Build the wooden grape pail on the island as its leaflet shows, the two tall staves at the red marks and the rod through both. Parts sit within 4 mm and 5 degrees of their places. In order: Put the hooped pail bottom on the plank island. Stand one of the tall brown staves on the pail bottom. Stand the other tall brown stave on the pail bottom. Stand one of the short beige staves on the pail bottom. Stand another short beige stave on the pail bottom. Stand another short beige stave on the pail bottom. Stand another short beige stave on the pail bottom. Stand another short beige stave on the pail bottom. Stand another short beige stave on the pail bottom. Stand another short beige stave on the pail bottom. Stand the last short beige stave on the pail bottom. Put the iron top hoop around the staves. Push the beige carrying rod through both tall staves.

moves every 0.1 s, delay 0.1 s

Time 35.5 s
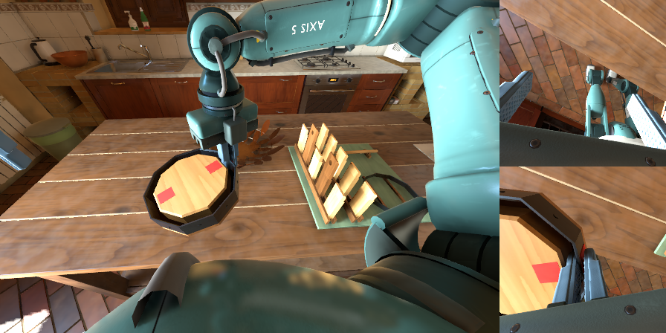C544 R489563318500600500581500559006e563501324 L400544292501600499593500537110e384489219 E479545

hold
hold
hold
hold
hold
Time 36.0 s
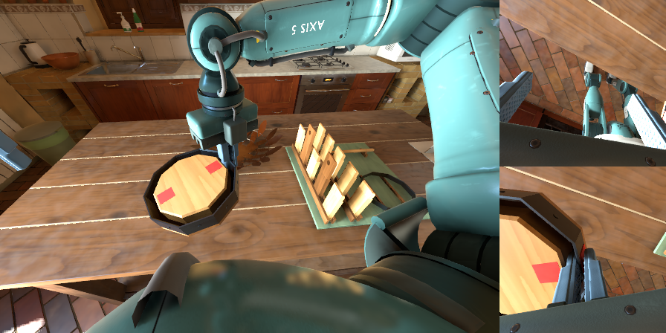C544 R489563318500600500581500559006e563501325 L400544292500600500593500537110e384489219 E479545

R497505502 L494498494
R493515505 L486495487
R488526507 L476493479
R485532509 L468492473
R485535510e481516508 L465490469
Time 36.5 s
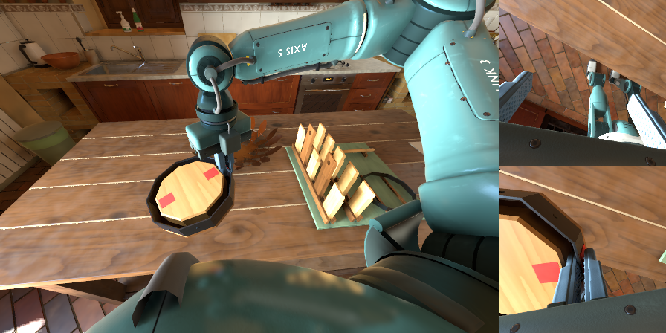C544 R484574321501600500581500559006e558506328 L391541284501600500593499536110e380494210 E479545

R485535510 L465489467
R485535510 L465490468
R485536510498500503500 L467491470499499501500e498514478
R485536510 L474492476e503503482
R487536508 L482494483e505498487
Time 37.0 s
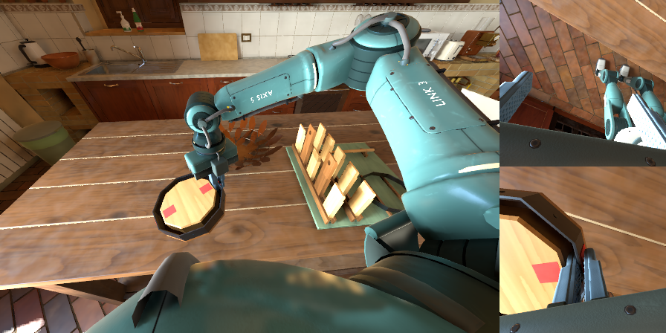C544 R477596327501600500581500558006e548516332 L374536268501600500593499537110e378503197 E479545

R489536506 L491497491e503497494
R492535505
R495526503
R498518500
R499512499499501503500
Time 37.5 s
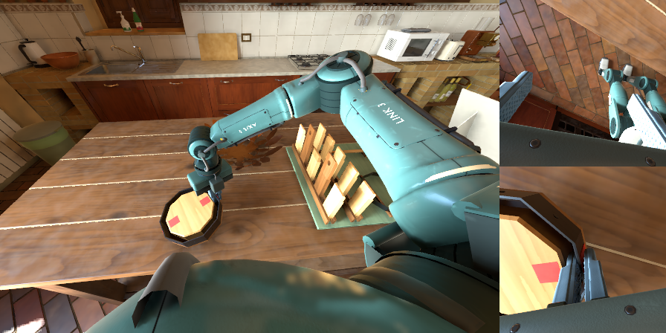C544 R473613330500600500581500559006e541527334 L371536266500600499593500537110e378503195 E479545

R500511498
R500511499498500502500
R499511499
R499510499
R500508499
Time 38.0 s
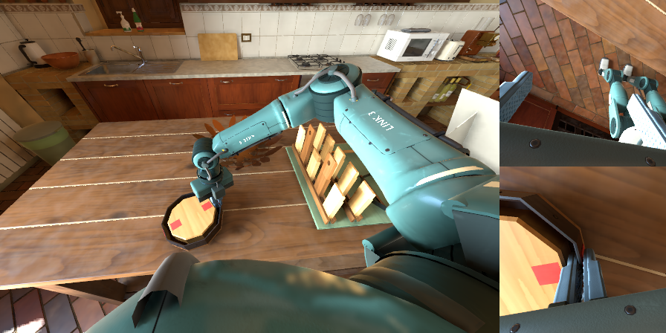C544 R473621330500600500581500558004e540531334 L371536266500600499593500537110e378502195 E479545

R500506499
R499504499
R500505499
hold
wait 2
R500504500500500500510
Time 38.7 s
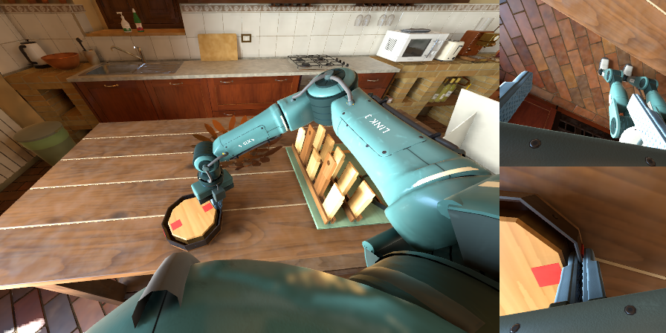C544 R473622330500600500581500558003e539532335 L371536266500600500593500537110e378503196 E479545

R501500501500500500506
R501495502
R501489501
R501482500
R501476500500500500517e505484499
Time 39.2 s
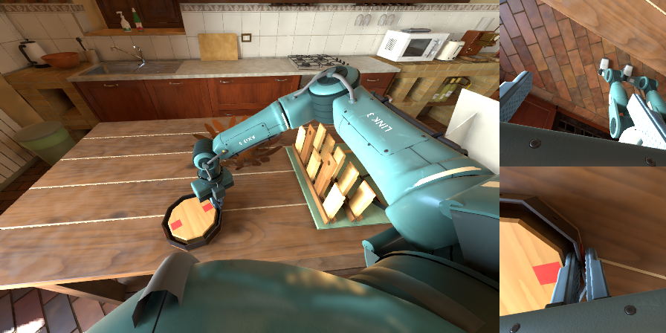C544 R473620330500600500581500558009e540531334 L371536266500600500593500537110e378502195 E479545

R500473500e504482498
R501472500e506483498
R506464500e512480497
R513455502500501500514e521475496
R531458505500504500500e537477495
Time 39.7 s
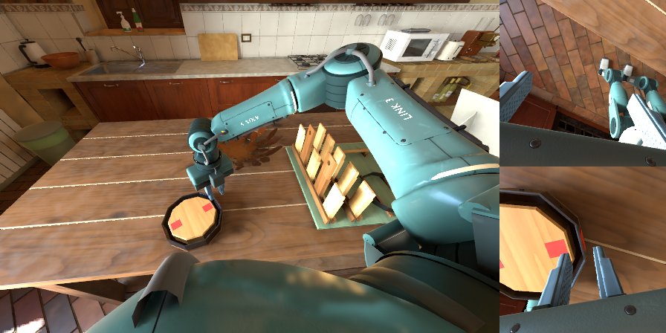C544 R474604330500600500581500558026e544522333 L371535266500600500593500537110e378502195 E479545

R547466507500508500500e551481493
R557475508500511499500e559489490
R561481509499512499500e561494485
R562484509499513499500e562498480
R562485509500514499500e561503476
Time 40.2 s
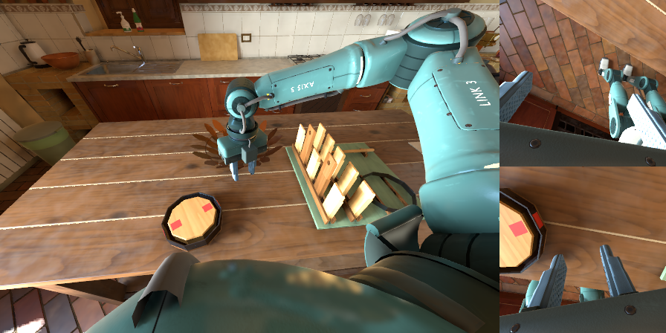C544 R499587334499600500589500545040e572513328 L371535266500600500593500537110e378502195 E479545

R563485510500514499500e557507472
R563485510500514499500e555512468 L500500500
R563485509500513499500e551517465
R562485510500513499500e545521464
R561486510500511499500e538524465
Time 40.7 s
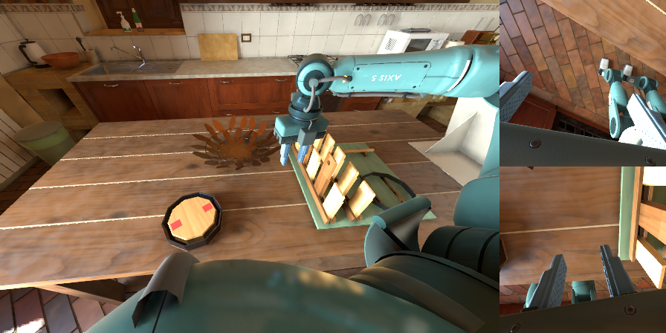C544 R536577339499600500598501519040e607520308 L371535266500600500593500537110e378503195 E479545

R557488509500508499500e530523468
R544492507e520520477
R529498505e511514486
R515501503
hold
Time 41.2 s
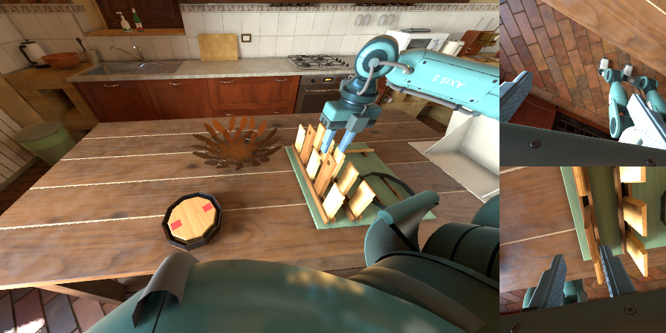C544 R559573343499600500600501510040e617530297 L371535266500600500593500537110e378502195 E479545

hold
hold
R501511500499501499492
R502522500499502499486
R502526500
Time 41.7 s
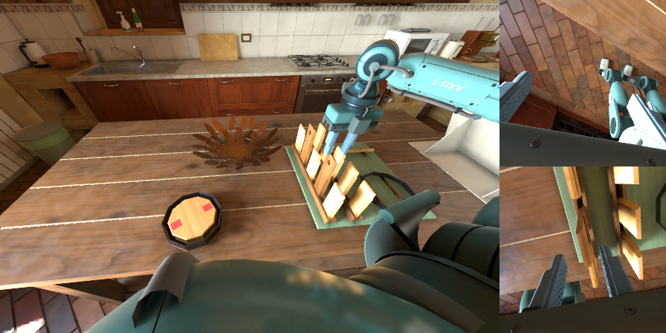C544 R559577343501600499600499508029e618530297 L371535266500600500593500537110e378502195 E479545

R501523500500500500471
R500513500
R500504500
hold
R500499500
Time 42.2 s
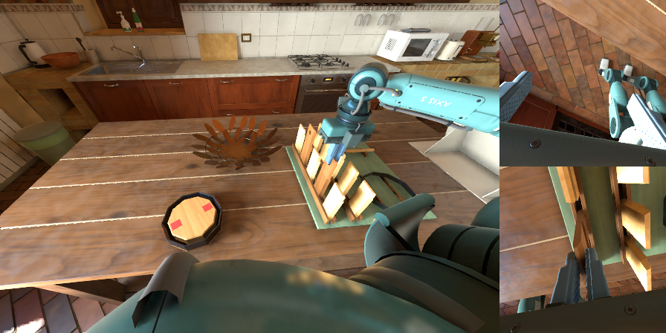C544 R560583343501600499600499508009e618532296 L371535266500600500593500537110e378502196 E479545

R500491500
R500479500
R497467500
R492461499
R476468496500498500500
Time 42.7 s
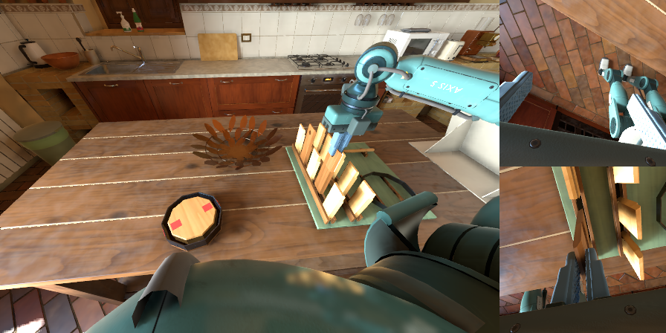C544 R558571343501600500600499508008e617529298 L371535266500600500593500537110e378502196 E479545

R459479493500496500500e479471522
R447490492500492499500e471466527
R442496491500489500500e466468528
R440500490500488501500e461472528
R439501490500487501500e456475528
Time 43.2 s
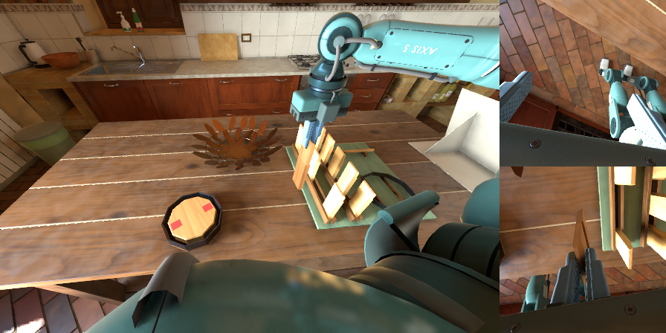C544 R531565338502600500597499523008e600512312 L371535266500600499593500537110e378502195 E479545

R439501490500487501500e451479526
R439501490499487501500e448482523
R439500490499487501500
R439500490500487501500
R439501490500487501500
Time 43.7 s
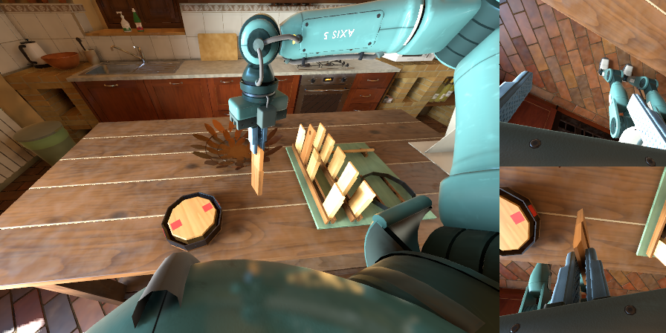C544 R498565333501600499589499546008e571503324 L371535266500600499593500537110e378502195 E479545

R440502491500488501500e443495509
R444504492500492501500e446497504
R452507493500496501500e454502502
R470513495500498501500
R487516499
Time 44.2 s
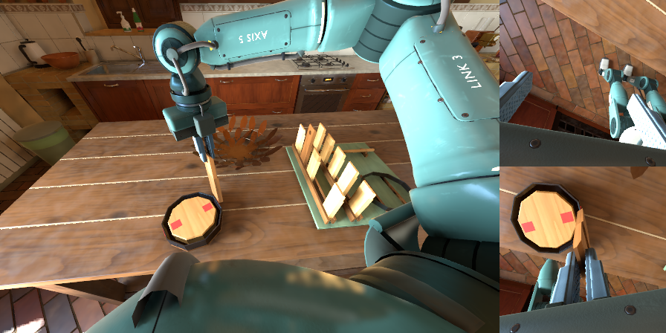C544 R472569328501600499582499558008e546503327 L371535266500600500593500537110e379502196 E479545

R497512501
hold
hold
hold
R501505500501500500500
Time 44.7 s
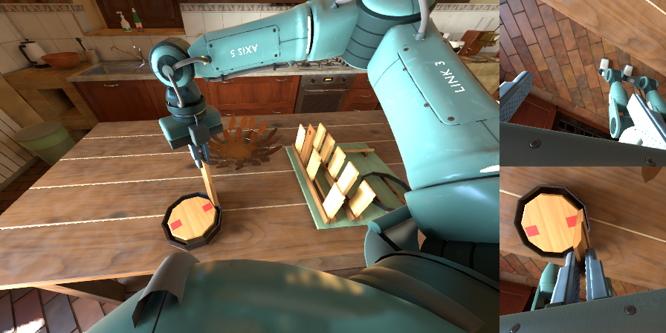C544 R470572329501600499582500558008e544505328 L371535266500600500593500537110e378502196 E479545

R501510500
R501511499
R501510500
R500512500
R500514500
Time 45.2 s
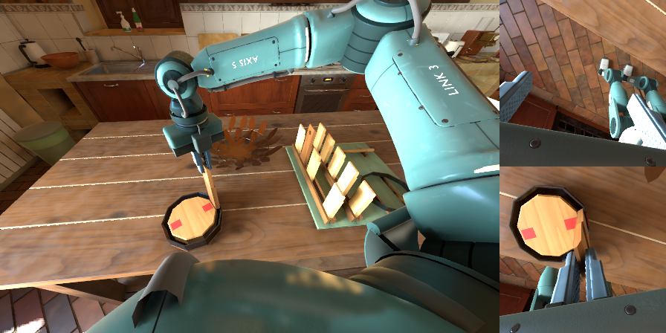C544 R471577329501600500582499558008e544507329 L371535266500600500593500537110e378502195 E479545

R500515500
R500514500
R500512500
R500508500
R500504500
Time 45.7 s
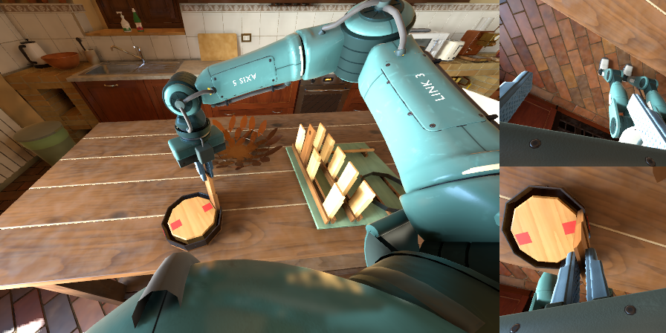C544 R471584328501600500582499558008e543510330 L371535266500600500593500537110e378502196 E479545

hold
R500503500
hold
R500503500500500500515
R500502500
Re500496499
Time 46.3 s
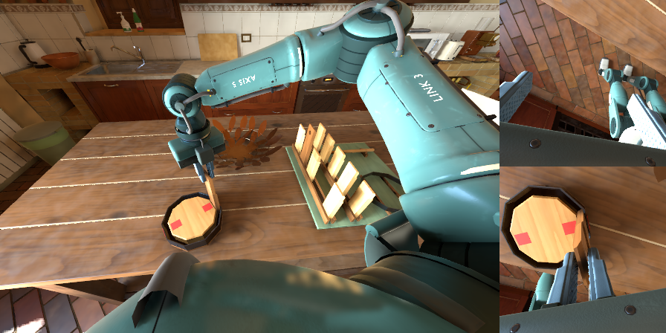C544 R471584328501600500582499558018e543510330 L371535266500600500593500537110e378502195 E479545

R500497500
R500495500
R500488500
R501479501
R506471504500500500503
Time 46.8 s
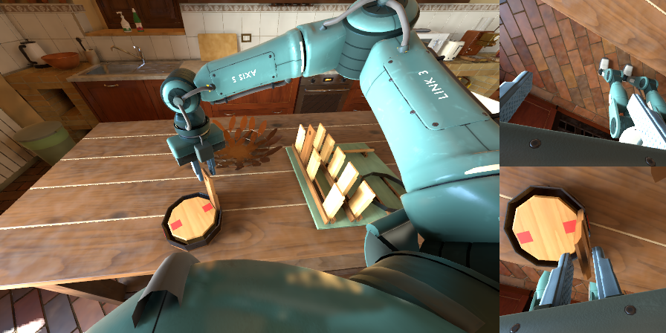C544 R471580328501600500582499558023e544508329 L371536266500600499593500537110e378503195 E479545

R514468509501501500517
R529476518500503500500
R543488527500505500500e542498497
R550497532500508500500e546502496
R552500533500511500500e546506495
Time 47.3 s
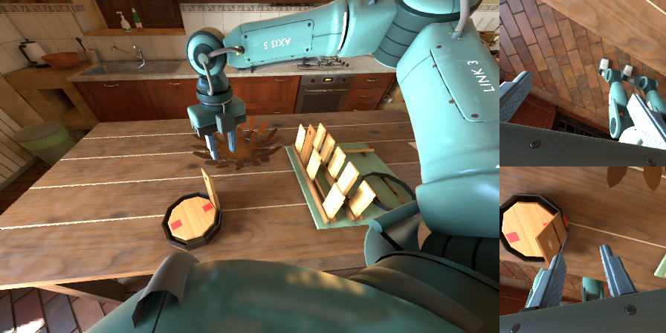C544 R485569338500600501585499553040e557504328 L371535266500600500593500537110e378502195 E479545

R552501534500512500500e543508494
R552501534500512500500e540509492
R552501534500512500500e536510491
R552501533500512500500e532511490
R552501533500511500500e528510490
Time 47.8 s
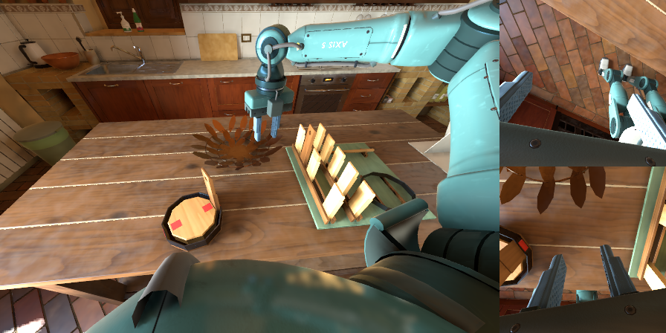C544 R517570358499600500595501531040e584510323 L371535266500600500593500537110e378502195 E479545

R552501534500511499500
R552501534500512499500
R551502533500512500500
R550502532500509500500
R546502530500505500500e508506496
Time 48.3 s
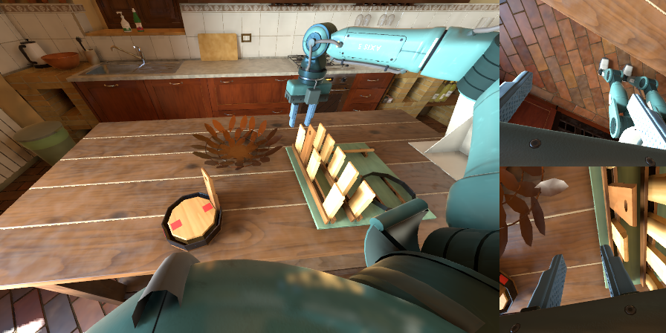C544 R545570376499600500599501511040e594516318 L371535266500600500593500537110e378502195 E479545

R535504523e503502498
R522504515501501499500
R510503507
hold
hold
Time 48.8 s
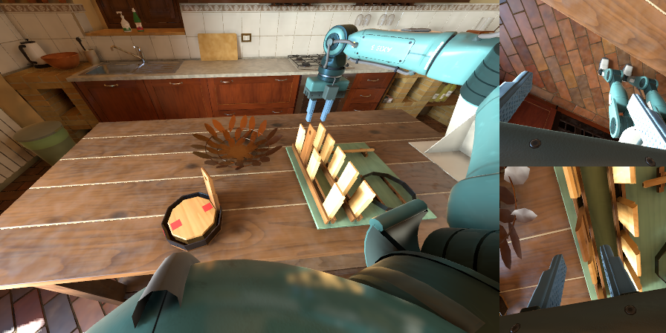C544 R556572383500600500600500508040e595517318 L371535266500600500593500537110e378502195 E479545

hold
hold
R500511500500500500491
R500522501500500500485
R500527501
R499523500500500500468
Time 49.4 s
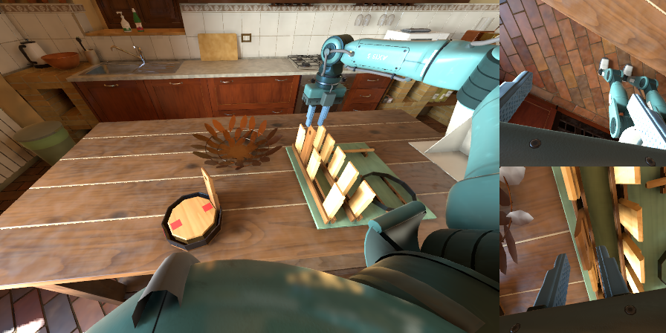C544 R556579383500600500600500509025e595520319 L371535266500600500593500537110e378502195 E479545

R500514499
hold
hold
R500499500
R500490500
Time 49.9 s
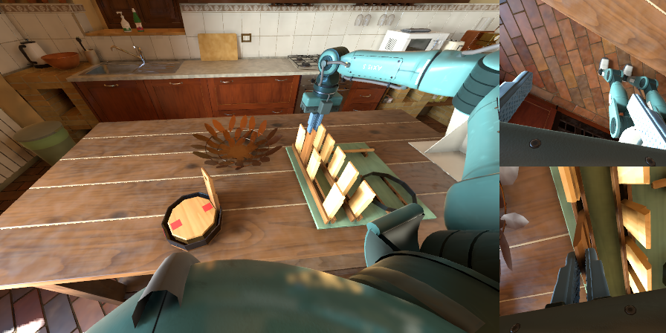C544 R556583383500600500600500509008e596521319 L371535266500600500593500537110e378502195 E479545

R500477500
R500459500
R499446500e493480499
R494440498e489475499
R486441495500502499500
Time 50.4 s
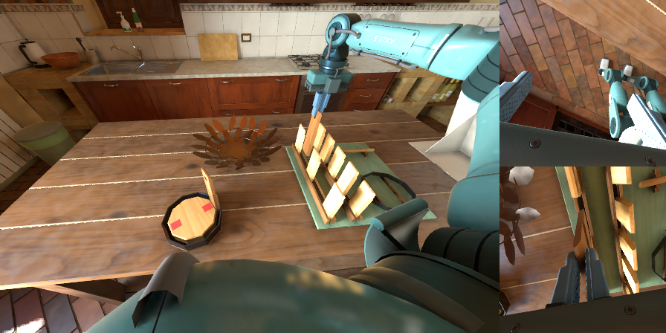C544 R555560382500600500600500508008e593513318 L371535266500600500593500537110e378502195 E479545

R473447490500508499500
R460457486499515500500
R451469484499523500500
R448479482500530500500e474480503
R447486481500534500500e474481501
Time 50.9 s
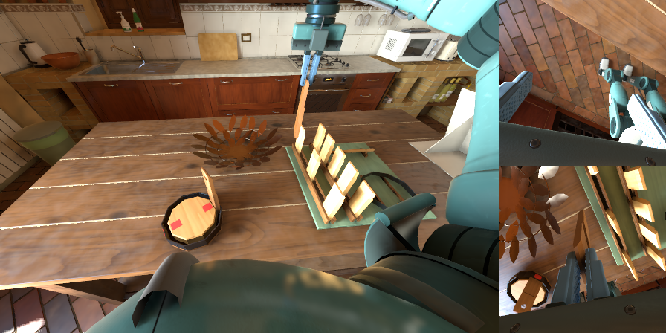C544 R536540376501600499598499481008e584504319 L371535266500600499593500537110e378502195 E479545

R447490481500535501500e472483502
R447493480500534501500e470485502
R447494478500534500500e469485500
R449495476500535500500e468485498
R450494474500535501500e468485496
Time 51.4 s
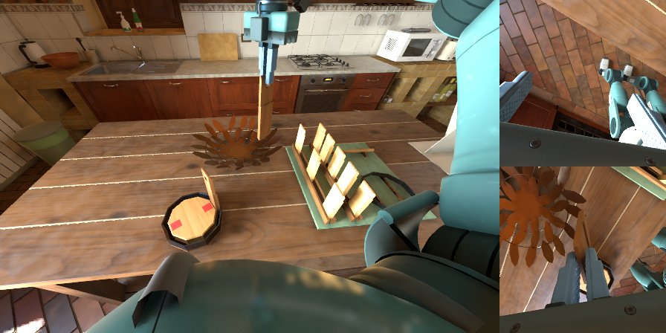C544 R507535365501600500567500426008e568495320 L371535266500600499593500537110e378502195 E479545

R451494472500534501500e468486494
R452494470500534500500e467485491
R454495468499535500500e467485489
R456494466500535500500e468485486
R457494464500535500500e469486484
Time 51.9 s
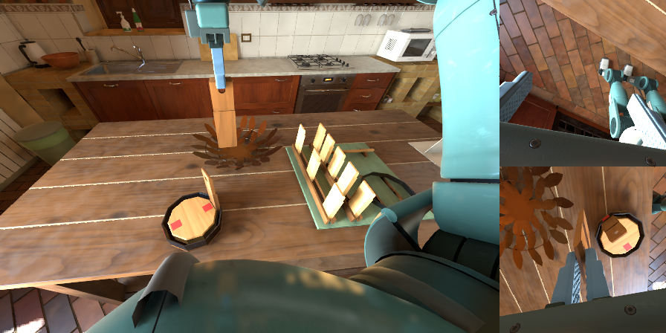C544 R479532347500600500502500400008e546485314 L371536266500600499593500537110e378502195 E479545

R458494462500534500500e469487481
R460495461500534501500e469487478
R461497459500535500500
R462501458500535500500
R462509458500533500500
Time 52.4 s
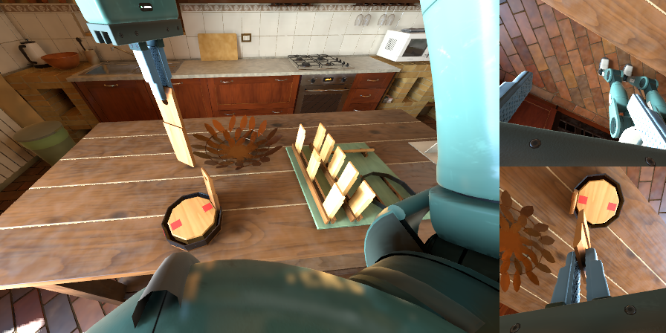C544 R459530327500600500446500416008e532479305 L371535266500600499593500537110e378502195 E479545

R463521460500527500500
R467534464499520500500
R475547473499512500500
R484556483500505501500e483515507
R492559491e489519516
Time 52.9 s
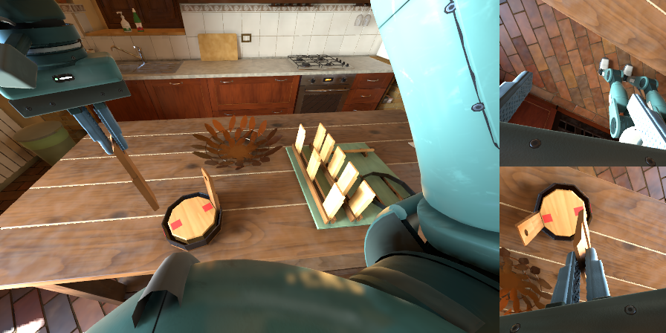C544 R441551308500600500418500442008e514482298 L371535266500600500593500537110e378502196 E479545

R497556497e491521520
R500544499e493517515
R500530500500500500500e495514511
R500514500e498509507
R500504500
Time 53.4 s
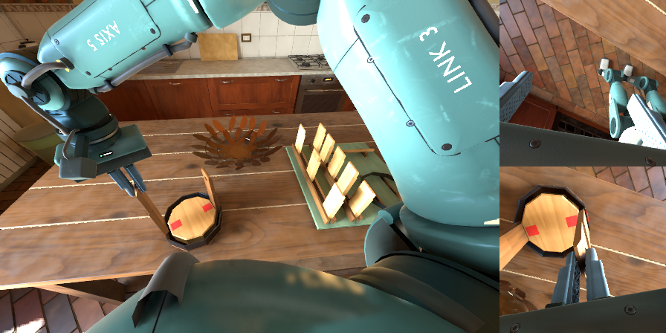C544 R440571307500600500418500442008e511490304 L371535266500600500593500537110e378502195 E479545

hold
hold
R501504500
R501508499
R501510499
R501511500e499507506
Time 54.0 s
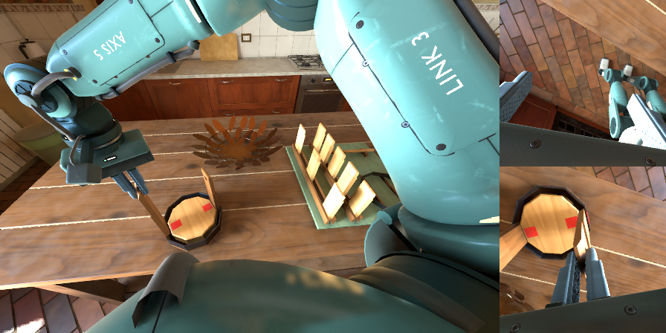C544 R441574307500600500418500442008e511491305 L371535266500600500593500537110e378502195 E479545

R500512500e499510509
R500513500e498509507
R500514500e497508504
R500515500
R500512500
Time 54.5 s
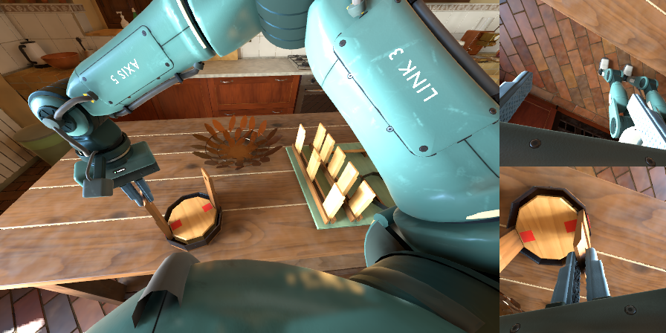C544 R441581307500600500419500442008e510496308 L371535266500600500593500537110e378502195 E479545

R500508500
hold
R500503500
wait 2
R500502500500500500515
hold
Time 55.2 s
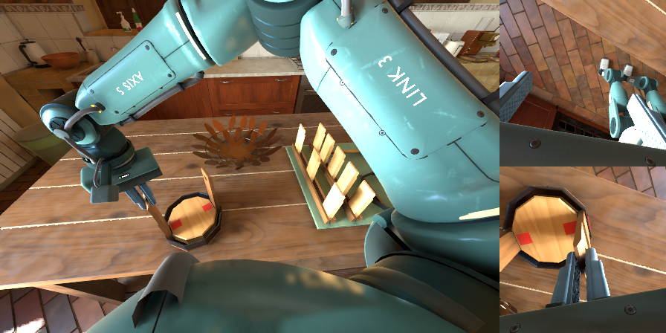C544 R441583307500600500418500442010e509497309 L371535266500600500593500537110e378502196 E479545

R500499500
R500495499500500500503
R500486499
R502477501
R509470505
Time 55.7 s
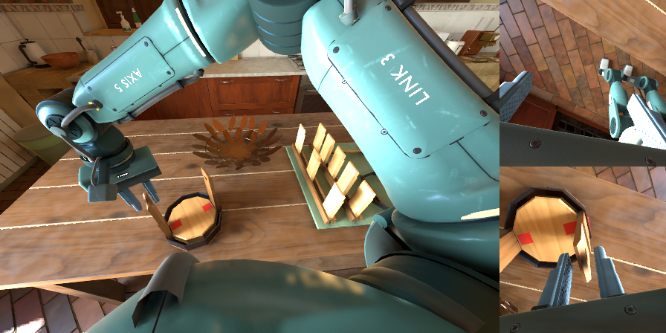C544 R441581307500600500419500442026e510496308 L371535266500600500593500537110e378502195 E479545

R520470509500501500514
R537482516500502500500
R552495522500504500500
R559503526500507500500e551486511
R561506526500510499500
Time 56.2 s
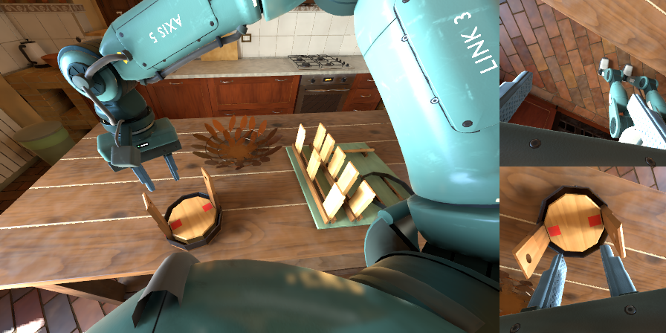C544 R459570315499600500416500446040e532486313 L371535266500600500593500537110e378502195 E479545

R562507524500511499500
R563507522500510499500e558502507
R564507518500510500500e566516512
R565507514500510499500e573530514
R566507510500510499500e576540509
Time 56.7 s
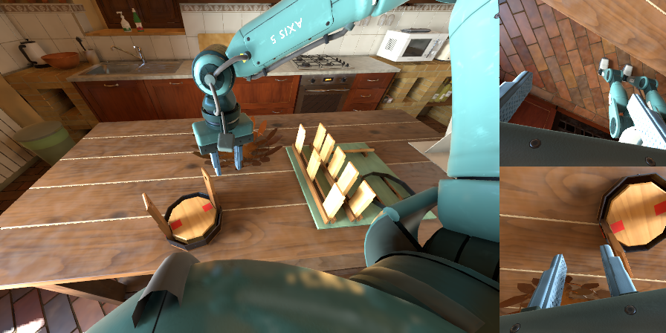C544 R490573326499600500408499461040e558487316 L371535266500600500593500537110e378502195 E479545

R566508506500511499500e575543498
R566508501500511499500e573545487
R567507497500510499500e570550477
R567506494500510499500e564550466
R567507492500510499500e558554456
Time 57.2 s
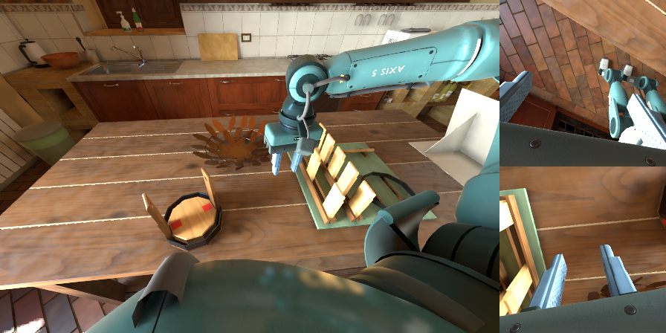C544 R529578327499600500402499482040e606517308 L371535266500600500593500537110e378502195 E479545

R565507491500508499500
R561508492500505498500
R547508494
R531508496
R516505498
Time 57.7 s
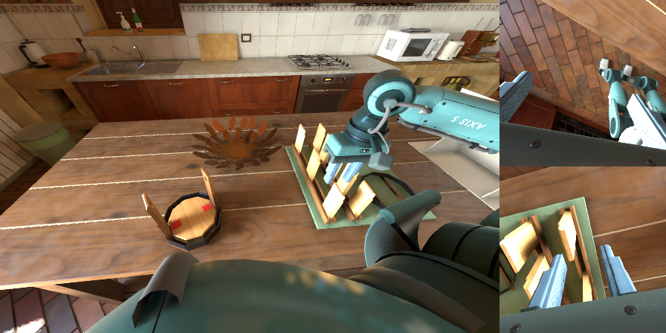C544 R559582323499600500400499492040e623542285 L371535266500600500593500537110e378502196 E479545

hold
hold
hold
hold
R500512502500501500492
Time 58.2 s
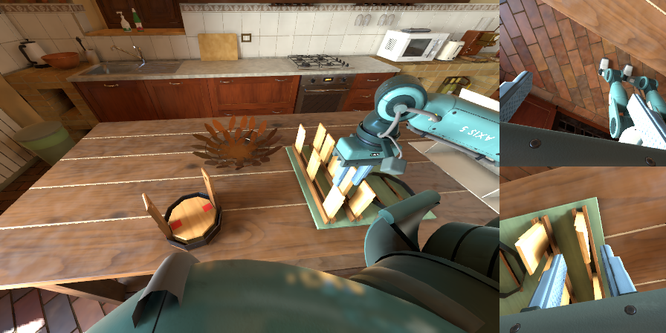C544 R561583322500600500400500492040e624543284 L371535266500600500593500537110e378502195 E479545

R499523503500500500486
R499527503500500500500
R499524501500500500474
R499515500
hold
